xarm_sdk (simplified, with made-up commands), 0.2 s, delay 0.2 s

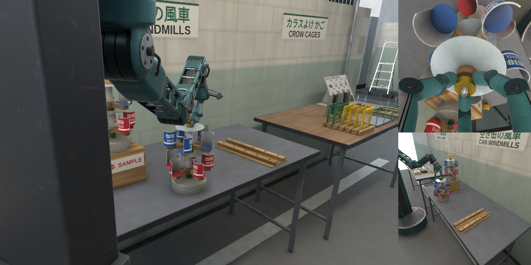R 677 155 313, 0 24 -97, -100 2 0, 26, tips 0 -21 153, 18 11 153, -19 11 153. Base. Camera -356 -364 643, 86 40 -32, 43 -90 2
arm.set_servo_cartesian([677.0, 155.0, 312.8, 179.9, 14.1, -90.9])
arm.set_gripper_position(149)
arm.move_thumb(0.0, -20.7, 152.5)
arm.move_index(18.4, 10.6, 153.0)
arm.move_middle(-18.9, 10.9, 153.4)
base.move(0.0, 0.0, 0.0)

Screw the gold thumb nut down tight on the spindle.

arm.set_servo_cartesian([676.9, 155.5, 312.6, 179.7, 14.0, -100.2])
arm.set_gripper_position(50)
arm.move_thumb(0.0, -7.0, 145.4)
arm.move_index(-0.7, -0.4, 141.9)
arm.move_middle(0.6, -0.6, 141.3)
